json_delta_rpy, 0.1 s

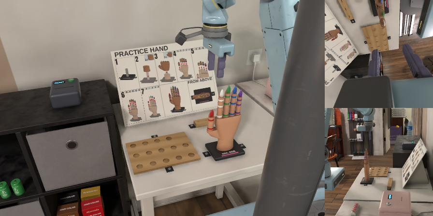R 437 27 312, -1 1 -100, -100 0 1, 45. Base. Camera -216 359 608, 83 -23 -51, -28 -96 -3

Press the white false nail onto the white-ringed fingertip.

{"arm": {"position": {"x": 0.5, "y": 1.0, "z": 1.6}, "rotation": {"roll": 0.0, "pitch": -0.3, "yaw": 0.0}}}
